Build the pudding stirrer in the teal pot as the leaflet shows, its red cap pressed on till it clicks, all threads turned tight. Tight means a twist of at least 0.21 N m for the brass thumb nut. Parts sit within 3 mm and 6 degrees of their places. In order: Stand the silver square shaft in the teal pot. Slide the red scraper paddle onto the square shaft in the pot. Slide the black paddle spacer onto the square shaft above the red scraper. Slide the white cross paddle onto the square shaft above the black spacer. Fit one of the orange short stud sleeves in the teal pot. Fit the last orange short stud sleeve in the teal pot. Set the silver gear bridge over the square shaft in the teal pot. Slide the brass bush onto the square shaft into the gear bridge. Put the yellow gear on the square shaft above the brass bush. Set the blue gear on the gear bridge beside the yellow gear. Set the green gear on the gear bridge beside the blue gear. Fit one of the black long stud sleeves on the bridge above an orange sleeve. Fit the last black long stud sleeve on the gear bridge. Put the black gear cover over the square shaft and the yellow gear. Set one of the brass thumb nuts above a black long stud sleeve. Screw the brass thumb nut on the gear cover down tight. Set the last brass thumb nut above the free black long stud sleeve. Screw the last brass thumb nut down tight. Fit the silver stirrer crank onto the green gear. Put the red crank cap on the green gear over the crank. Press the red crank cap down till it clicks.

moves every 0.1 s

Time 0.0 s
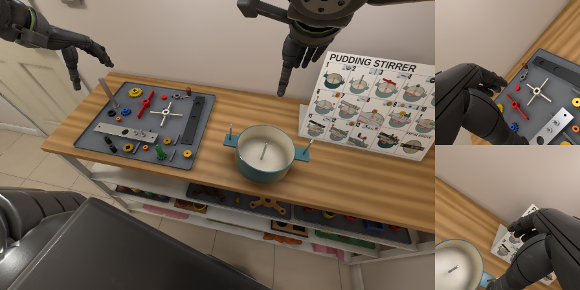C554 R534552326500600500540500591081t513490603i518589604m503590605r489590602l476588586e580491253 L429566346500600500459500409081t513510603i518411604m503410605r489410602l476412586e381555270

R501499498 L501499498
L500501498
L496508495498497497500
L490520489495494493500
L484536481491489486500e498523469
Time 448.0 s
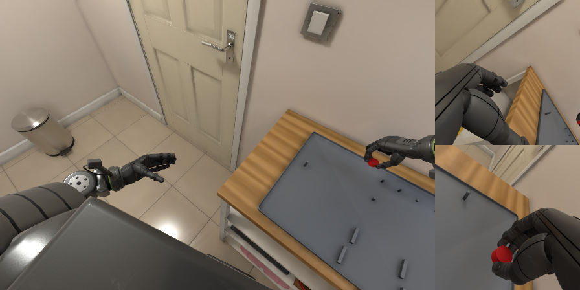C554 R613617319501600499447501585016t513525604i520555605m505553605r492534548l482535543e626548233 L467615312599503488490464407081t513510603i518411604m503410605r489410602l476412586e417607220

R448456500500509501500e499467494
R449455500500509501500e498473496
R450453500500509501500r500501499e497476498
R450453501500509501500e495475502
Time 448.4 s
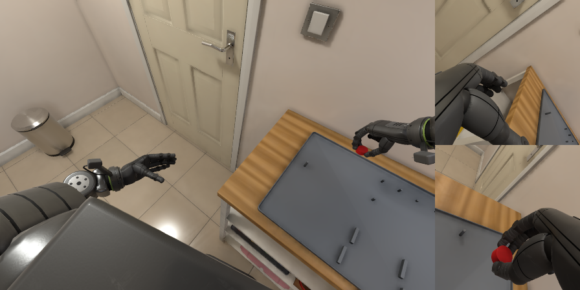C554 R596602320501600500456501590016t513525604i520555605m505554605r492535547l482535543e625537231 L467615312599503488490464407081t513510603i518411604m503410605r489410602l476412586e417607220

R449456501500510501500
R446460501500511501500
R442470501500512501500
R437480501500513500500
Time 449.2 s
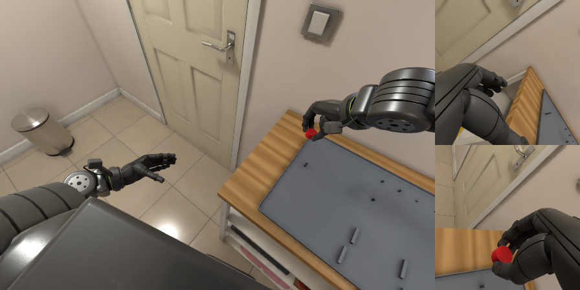C554 R554588321501600499486501599016t513525604i520555605m505554605r492535547l482535543e611518250 L467615312599503488490464407081t513510603i518411604m503410605r489410602l476412586e417607220

R467499500
R484500499
hold
hold
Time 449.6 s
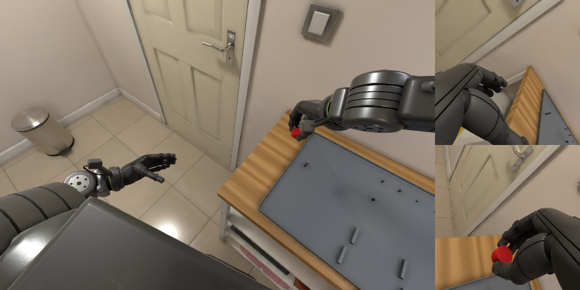C554 R549588321500600500489500599016t513525604i520555605m505554605r492535547l482535543e609518253 L467615312599503488490464407081t513510603i518411604m503410605r489410602l476412586e417607220

hold
hold
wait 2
R501500498i498491497r499501500
hold
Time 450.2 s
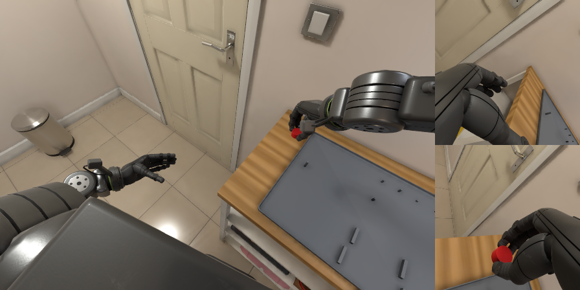C554 R550588321499600500489500599016t513525604i520554605m505553605r491536547l482535543e609518253 L467615312599503488490464407081t513510603i518411604m503410605r489410602l476412586e417607220

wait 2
R500499499
hold
B500498500
R500499499500500499500 B499494498
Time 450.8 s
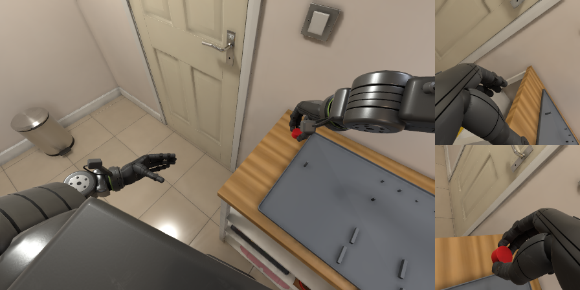C554 R550588320499600500489500599016t513525604i519554605m505553605r491536547l482535543e609518253 L467615312599503488490464407081t513510603i518411604m503410605r489410602l476412586e417607220

B497487497
B496480495
B495473493
B493466491
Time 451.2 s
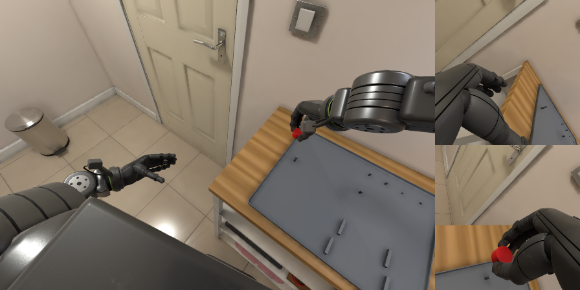C554 R550588320500600500489500599016t513525604i519554605m505553605r491536547l482535543e608518254 L467615311599503488490464407081t513510603i518411604m503410605r489410602l476412586e416607220

B491460490
B490455489
B490449487
B489444486
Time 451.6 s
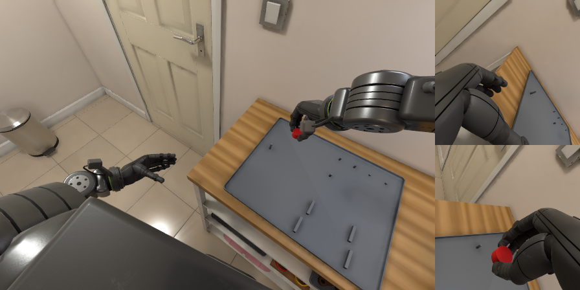C554 R550588320500600500489500599016t513525604i519554605m505553605r491536547l482535543e607518255 L467615311599503488490464407081t513510603i518411604m503410605r489410602l476412586e415607221

B487440485
B486437484
Rt500514495m501495498 B486433483
B485430482
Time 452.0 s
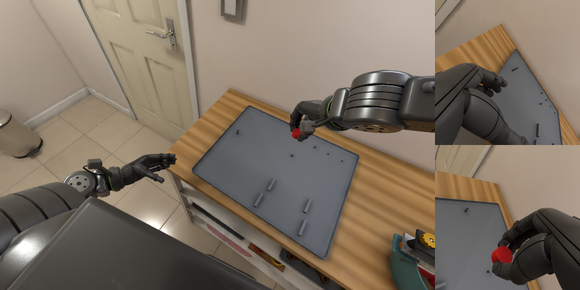C554 R550588320500600500489500599016t511525604i519554605m506554605r491536547l482535543e609518253 L467615311599503488490464407081t513510603i518411604m503410605r489410602l476412586e417607219

B485428482
B485428481
B485427481
B484427481
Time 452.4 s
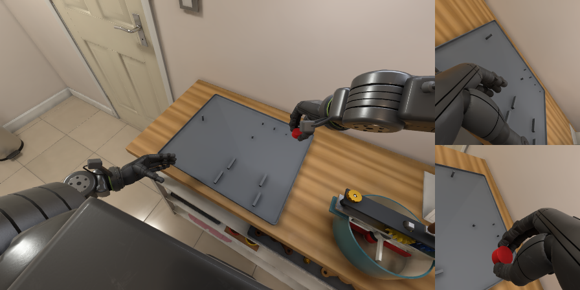C554 R550588320500600500489500599016t511525604i519554605m506554605r491536547l482535543e608518253 L467615312599503488490464407081t513510603i518411604m503410605r489410602l476412586e417607219

Rt503514497 B484428482
B485430482
B486431483
B486434483
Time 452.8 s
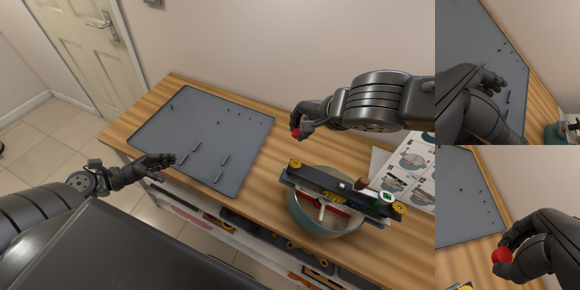C554 R550588321500600500489500599017t512525605i519554605m506554605r491536547l482535543e605518256 L467615312599503488490464407081t513510603i518411604m503410605r489410602l476412586e414607222

B487438484
B488442485
B489446487
Rt503515495i499492498m499494498 B489451488
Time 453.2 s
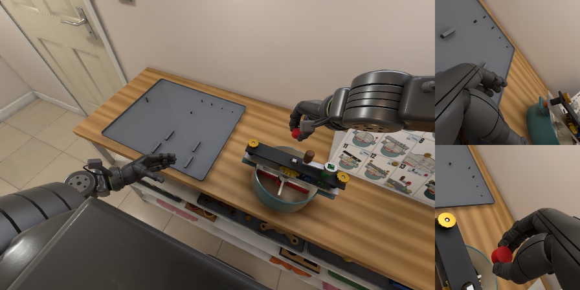C554 R550588321500600500489500599017t512525605i519554605m506554605r491536547l482535543e606518255 L467615312599503488490464407081t513510603i518411604m503410605r489410602l476412586e414607221

B491457489
B492463490
B494470492
B495476494
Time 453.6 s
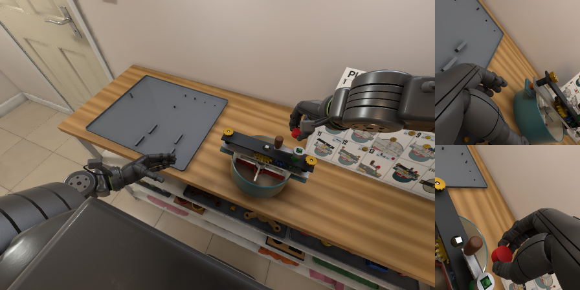C554 R550588321500600500489500599016t513526604i520555605m505554605r491536547l482535543e607518255 L466615312599503488490464407081t513510603i518411604m503410605r489410602l476412586e415607221

B497483496
B498490498
hold
hold
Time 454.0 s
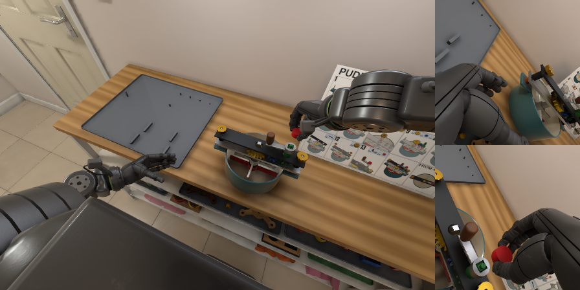C554 R550588321500600500489500599016t513526604i520555605m505554605r491536547l482535543e608518253 L467615312599503488490464407081t513510603i518411604m503410605r489410602l476412586e417607220

hold
hold
hold
R502507495502500501500
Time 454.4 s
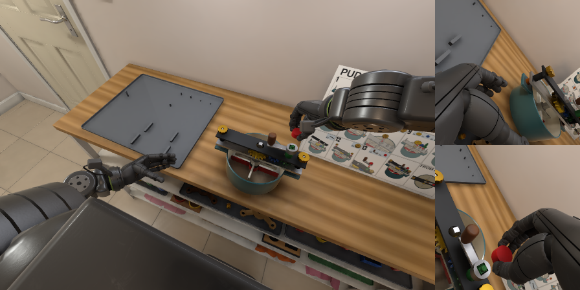C554 R550588320500600501489499599016t513526604i520555605m505554605r491536547l482535543e609518253 L467615312599503488490464407081t513510603i518411604m503410605r489410602l476412586e417607220

R503515494504500503500
R503522493504500503500
R503523494503500502500
R502516496
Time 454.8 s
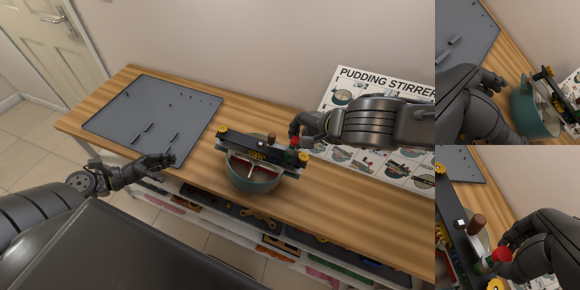C554 R551595319497600504489496599016t513526604i520555605m505554605r491536547l482535543e611523253 L467615312599503488490464407081t513510603i518411604m503410605r489410602l476412586e417607220

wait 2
Rt502513496i499490497
hold
R500500499
R499501500500500499500
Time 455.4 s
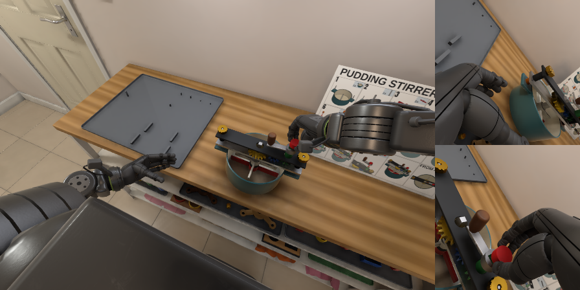C554 R551596319497600504489495599016t513525604i520554605m505554605r491536547l482535543e612525253 L467615312599503488490464407081t513510603i518411604m503410605r489410602l476412586e417607220

R499502501
R499503501499500498500
R499504500
R499504499
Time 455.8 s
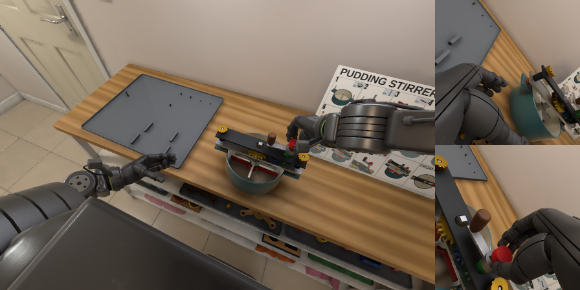C554 R551597319499600504489496599016t513525604i520554605m505554605r491536547l482535543e611525254 L467615312599503488490464407081t513510603i518411604m503410605r489410602l476412586e417607220

R500505499
hold
hold
hold
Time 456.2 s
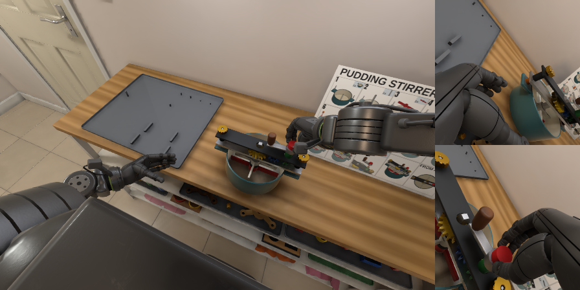C554 R551599319499600503489497599016t513525604i520554605m505554605r491536547l482535543e611526255 L467615312599503488490464407081t513510603i518411604m503410605r489410602l476412586e417607220

hold
Rt501507498i499495498m500497499
Rt499500500i500499500m500499500
Rt500499500i500501500m500501500
Rt500499500i500502500m500502500
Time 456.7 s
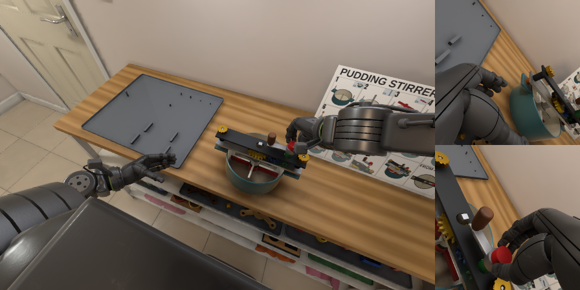C554 R551599319499600503489497599019t512523605i520555605m505554605r491536547l482535543e611526255 L467615312599503488490464407081t513510603i518411604m503410605r489410602l476412586e417607220

Rt500499500i500503500m500503500
Rt500498500i500503500m500503500
Rt500495500i500505500m500505500r500498502l500499503
Rr500498503
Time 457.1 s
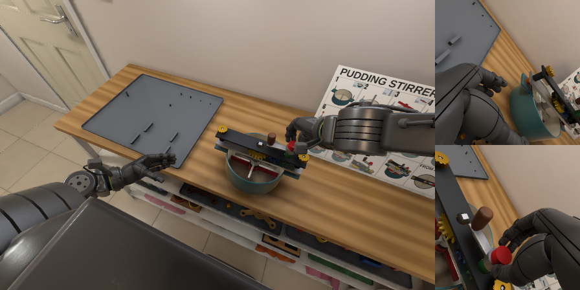C554 R551599319499600503489497599026t512521605i520559605m505558605r491535548l482535543e611526255 L467615312599503488490464407081t513510603i518411604m503410605r489410602l476412586e417607220

Ri500502500r500499505l501498505
Rl500500503
Rr500500502l500500502
Rr500500502l500500501
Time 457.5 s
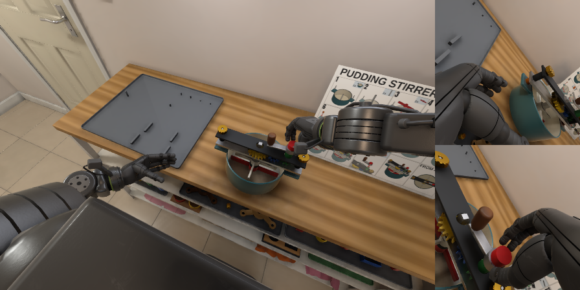C554 R551599319499600503489497599031t512518605i520561605m505561605r491534553l481534548e611526255 L467615312599503488490464407081t513510603i518411604m503410605r489410602l476412586e417607220

R500497499
R500493500498500500500r500500502l501500501
R499490500497500500500e494487500
R499488500r500500501
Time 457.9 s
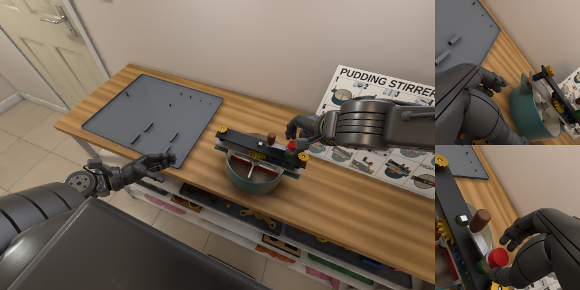C554 R550596320499600501489499599031t512518605i520561605m505561605r491534555l482533549e610524255 L467615312599503488490464407081t513510603i518411604m503410605r489410602l476412586e417607220

R499490499l500500501
R500493499
Rl500499501
hold
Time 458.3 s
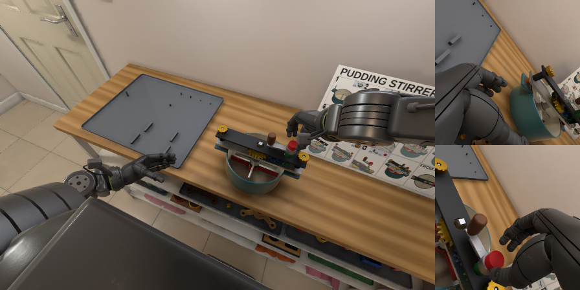C554 R550594320499600501489499599031t512518605i520561605m505561605r491534555l482533550e610521254 L467615312599503488490464407081t513510603i518411604m503410605r489410602l476412586e417607220

hold
R500500499t501504500i500497500m500497500
Rt501506500i500495500m500495500
Ri500495500m500495500
Rt500505500i500495500m500495500
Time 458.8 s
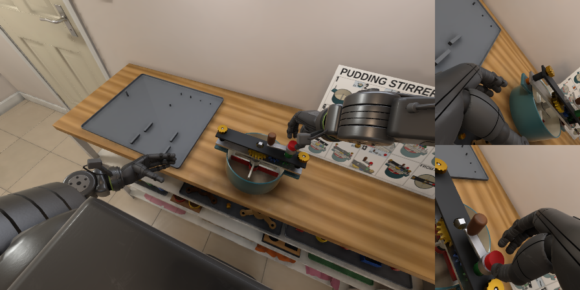C554 R550594320499600501489499599020t513523605i520556605m505556605r491534555l482533550e610521254 L467615312599503488490464407081t513510603i518411604m503410605r489410602l476412586e417607220

Rt500504500i500495500m500495500
Rt500505500i500495500m500495500
Rt500505500i500494500m500495500
Ri500496500m500497500
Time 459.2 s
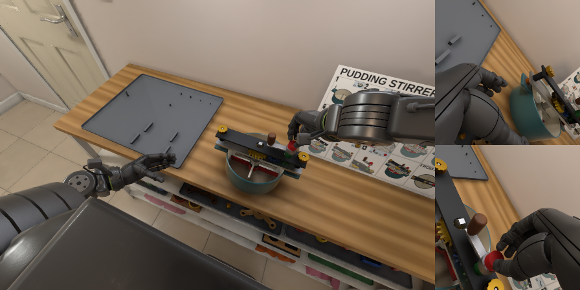C554 R550594320499600501489499599008t513529605i520550606m505550606r491534555l482533550e610521254 L467615312599503488490464407081t513510603i518411604m503410605r489410602l476412586e417607220

Rt500509497i499495498m500495498l501500499
Rt500502500i500498500m500498500l501500500
Rt500507498i499496499m500496499l500500499
R500501499t501513495i498493498m500494497r500500498l500500498
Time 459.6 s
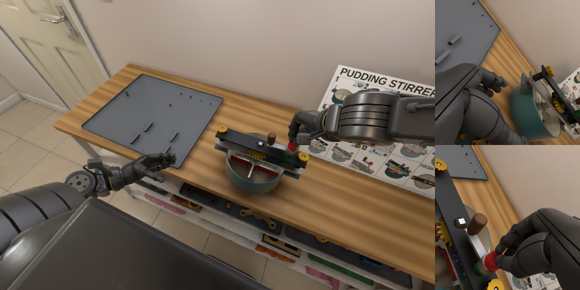C554 R550594320499600501489499599000t513536603i520545605m505546604r491534555l482533550e610521254 L467615312599503488490464407081t513510603i518411604m503410605r489410602l476412586e417607220

R500503499t500497501i500501501m500501501r500500501l500501500
R500505499t500494502i501503501m500503501r500500501l500500501
R500505498
R500506498
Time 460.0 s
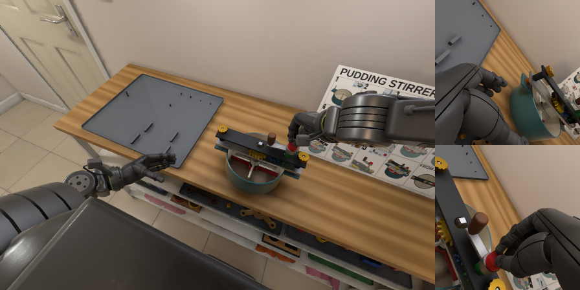C554 R550595320499600501489499599000t513534604i520546605m505547604r491534555l482533550e610522255 L467615312599503488490464407081t513510603i518411604m503410605r489410602l476412586e417607220

R500508499m500501501
R501510499t500496501
R501512499
R501514499t500496501
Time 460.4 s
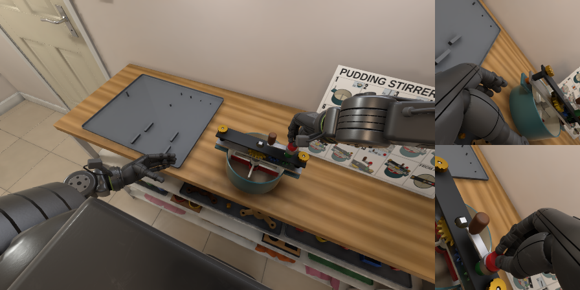C554 R551596320499600502489498599000t513533604i520546605m505546604r491534555l482533550e610523256 L467615312599503488490464407081t513510603i518411604m503410605r489410602l476412586e417607221

R501515499t500495502i500503501m500502502
R501516500
R501517500i501503501m501503502
Rt500494502
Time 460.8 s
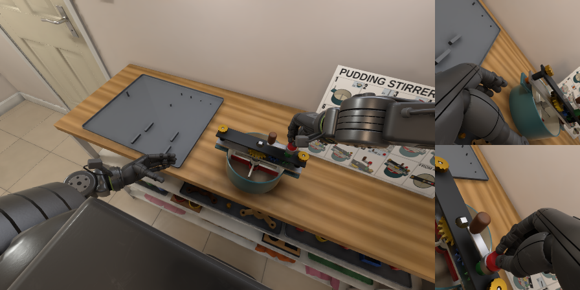C554 R551596321499600502489498599000t513534604i520546605m505546604r491534555l482533550e610523256 L467615312599503488490464407081t513510603i518411604m503410605r489410602l476412586e418607221

Rt500493502i501503501
Rt499492502m500503503
hold
Rt499491502
Ri501504501m501504503
Rt500491502m501505503
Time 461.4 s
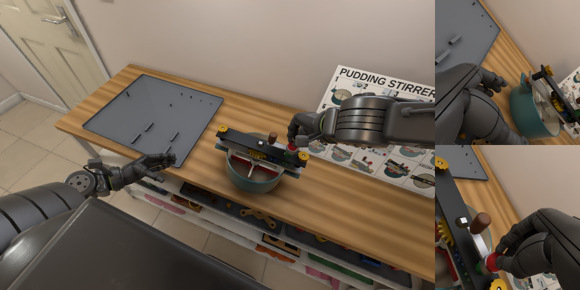C554 R551596321499600502489498599000t512533604i520546605m505545604r491534555l482533550e610523256 L467615312599503488490464407081t513510603i518411604m503410605r489410602l476412586e418607221

hold
Rt500490503m501506504
R501513500m501507504
R501508500i501504502
R501502500t500489502i500499500
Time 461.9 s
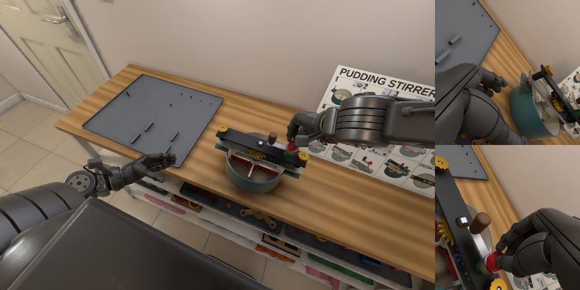C554 R550596321499600501489499599002t512534604i521550606m505545604r491534555l482533550e610523256 L467615312599503488490464407081t513510603i518411604m503410605r489410602l476412586e417607221

R501495500499500500500i499497499m501508504
R501486499t501489502e498488495
R500478499t500496501
R500480498t500505499m499499499
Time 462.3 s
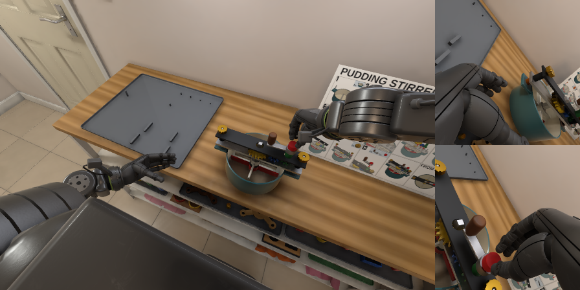C554 R550592320499600500489500599014t513523606i520548605m506553608r491534555l482533550e609520253 L467615312599503488490464407081t513510603i518411604m503410605r489410602l476412586e417607220

Rt500508498m499495497
hold
hold
hold
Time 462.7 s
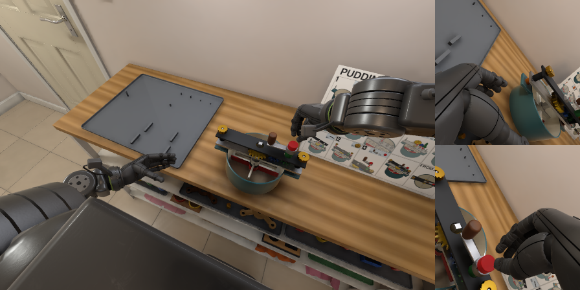C554 R550589320499600500489500599004t513531604i520547605m505548605r491534555l482533550e609518252 L467615312599503488490464407081t513510603i518411604m503410605r489410602l476412586e417607220

R502491492t500497500i500503500m500503500
R505481485t500491500i500509500m500509500
R509468474t500486500i500514500m500514500
R513462466t500483500i500517500m500516500
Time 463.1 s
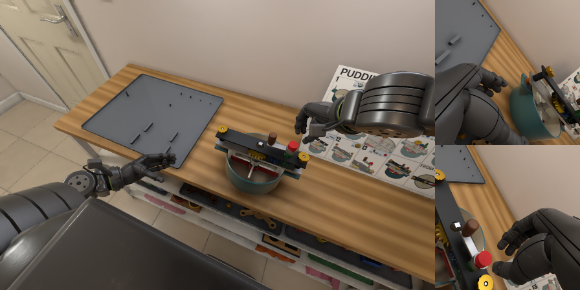C554 R553582314499600501489499599026t513520604i520559605m505559605r491534555l482533550e613515243 L467615312599503488490464407081t513510603i518411604m503410605r489410602l476412586e417607220

R515462459t500482500i500518500m500517500e515485452
R516467456t500485500i500514500m500514500
R514479459
R512490466
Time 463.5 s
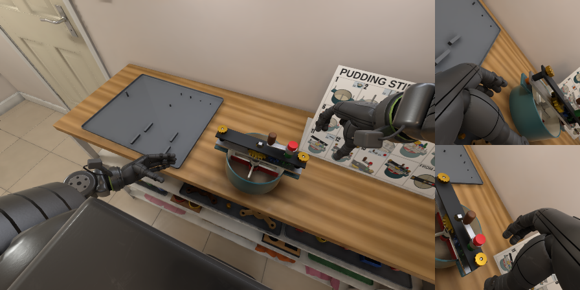C554 R557573302499600501489499599058t513504604i520575605m505574606r491534555l482533550e617513231 L467615312599503488490464407081t513510603i518411604m503410605r489410602l476412586e417607220

R508497478
R504500489
hold
hold
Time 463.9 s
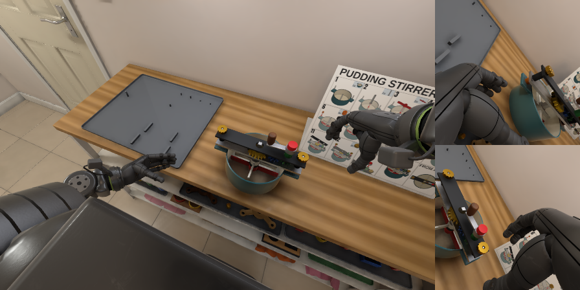C554 R559572297499600501489499599060t513503604i520575605m505575605r491534555l482533550e619514225 L467615312599503488490464407081t513510603i518411604m503410605r489410602l476412586e417607220

hold
hold
hold
hold
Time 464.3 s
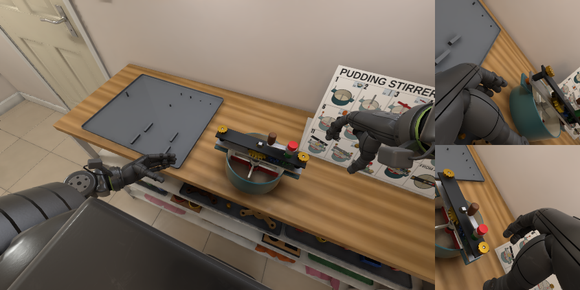C554 R559572297499600500489500599060t513503604i520575605m505575605r491534555l482533550e619514225 L467615312599503488490464407081t513510603i518411604m503410605r489410602l476412586e417607220

hold
hold
hold
hold
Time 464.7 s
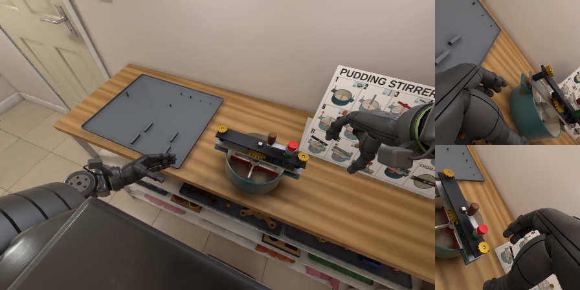C554 R559572297499600500489500599060t513503604i520575605m505575605r491534555l482533550e619514225 L467615312599503488490464407081t513510603i518411604m503410605r489410602l476412586e417607220

done
